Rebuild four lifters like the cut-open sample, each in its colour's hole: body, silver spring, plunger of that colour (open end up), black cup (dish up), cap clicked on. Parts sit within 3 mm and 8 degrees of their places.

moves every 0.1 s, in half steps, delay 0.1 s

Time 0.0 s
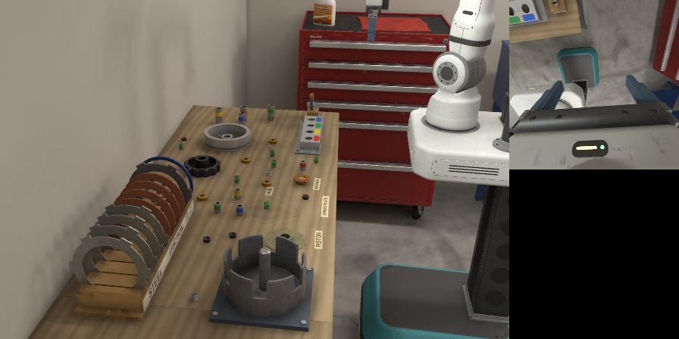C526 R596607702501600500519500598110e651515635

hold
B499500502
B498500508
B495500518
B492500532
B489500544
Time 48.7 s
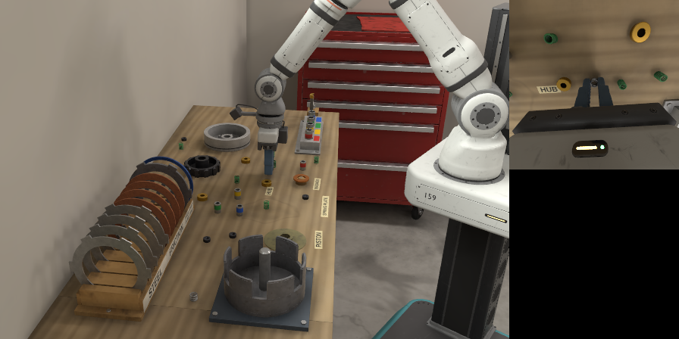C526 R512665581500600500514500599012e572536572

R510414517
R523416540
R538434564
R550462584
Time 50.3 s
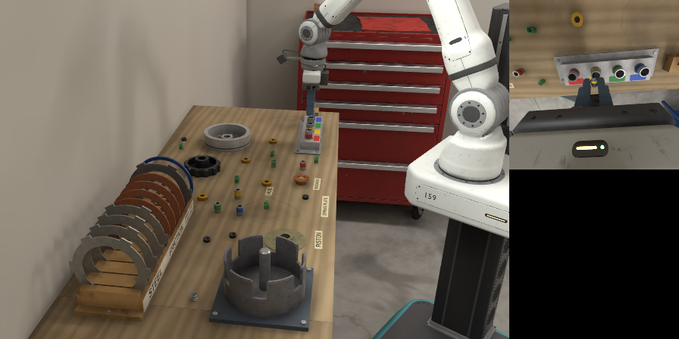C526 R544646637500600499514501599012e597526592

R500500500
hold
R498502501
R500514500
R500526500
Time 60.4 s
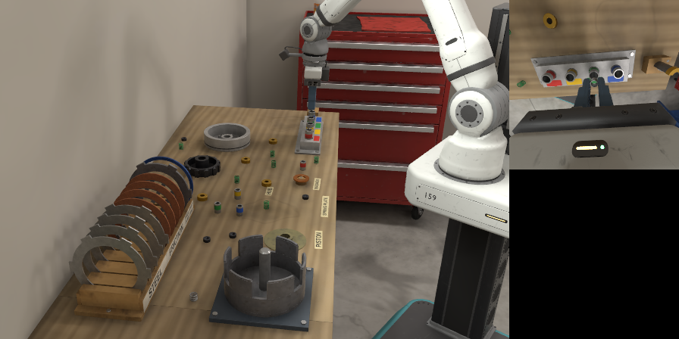C526 R546648649500600500514500599013e597529599

R500526500
R500522500
R500520500
hold
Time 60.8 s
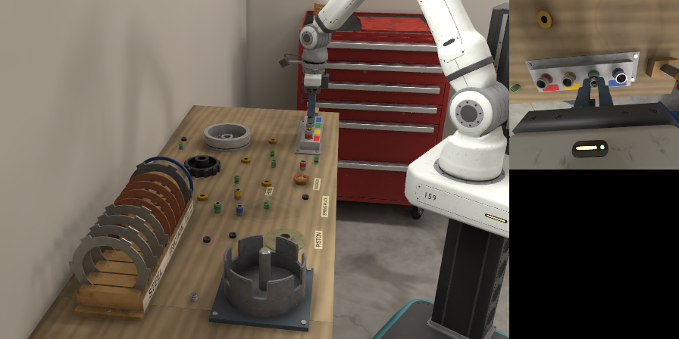C526 R546653650500600500514500599013e594531601

hold
R500500500
hold
hold
R500500500500500500517
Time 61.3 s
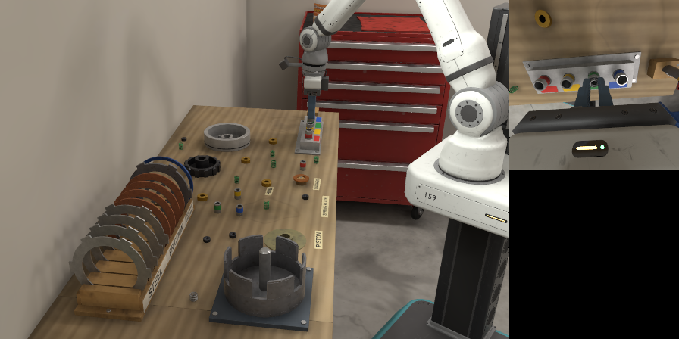C526 R546654650500600500514500599013e594532602

hold
hold
hold
hold
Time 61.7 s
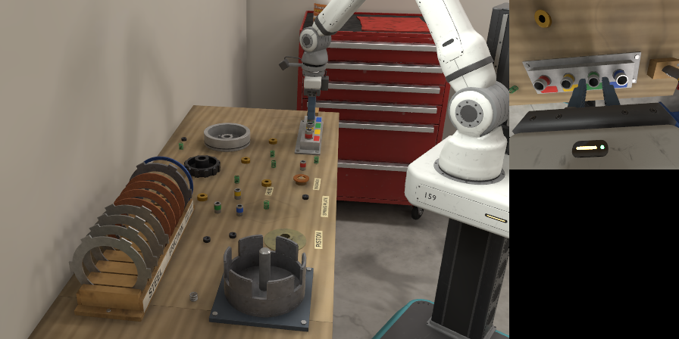C526 R546654650500600500514500599030e594532602

hold
R498488492
R493468481
R482460455
R470470422501500502500
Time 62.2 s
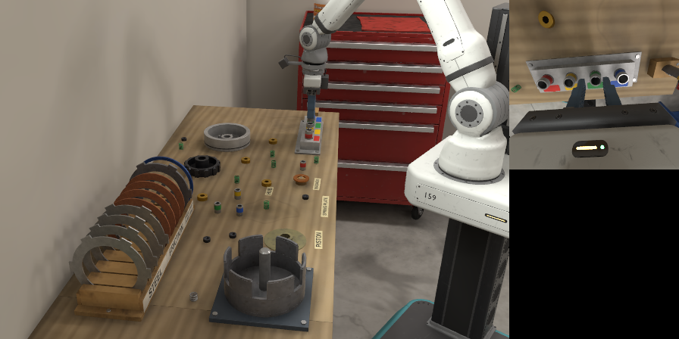C526 R545652648500600500515500599030e595530600

R461486398
R457496388
R456500386498500501500
R457500388
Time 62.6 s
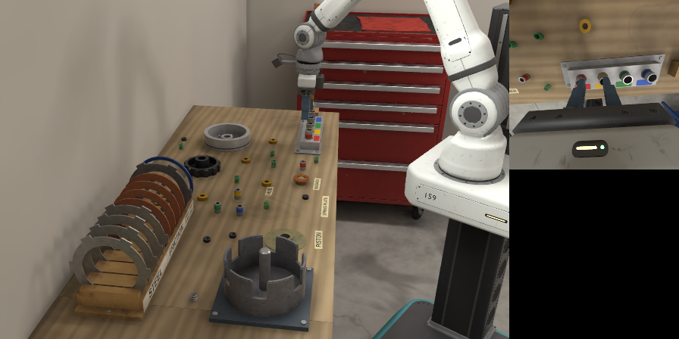C526 R539648630499600501515499599030e595526590

R457500388499500503500
R457500388
R457500388499500503500
R457500388
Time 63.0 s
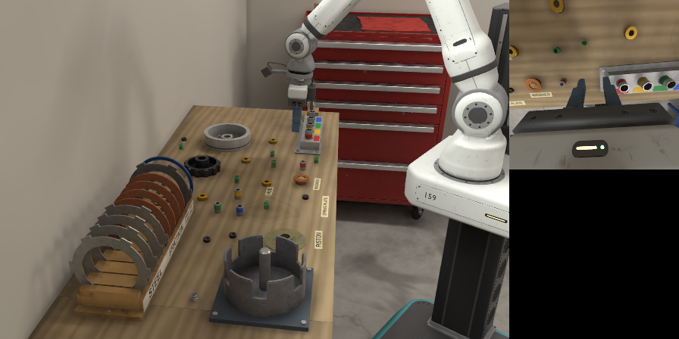C526 R530648608498600501515499599030e593525580

R457500388
R457500388498500501500
R456500389499500503500
R456500389
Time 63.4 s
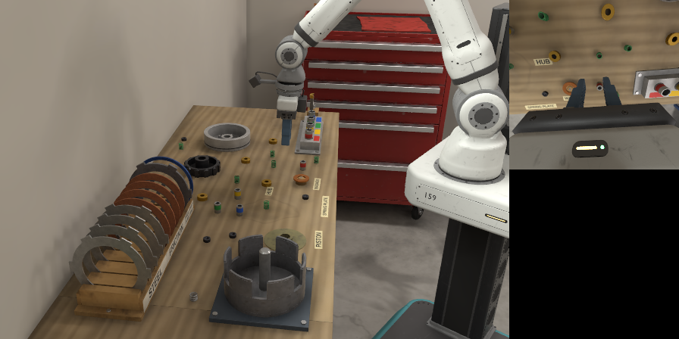C526 R522648585498600501515499599030e590525571

R457500388
R458500390498500501500
R458500390
R456498389498500504500
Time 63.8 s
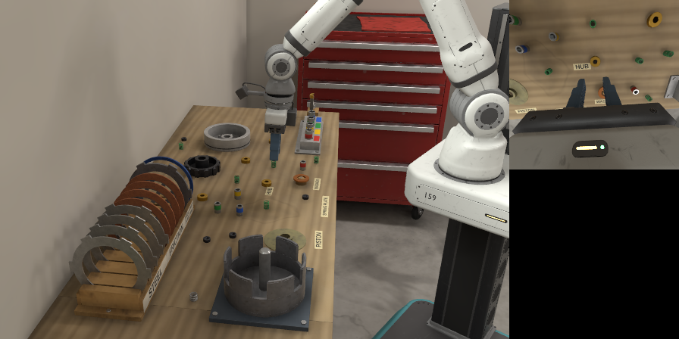C526 R514648563497600502515499599030e585527562

R457500388
R457500388
R458500390
R457500388499500503500
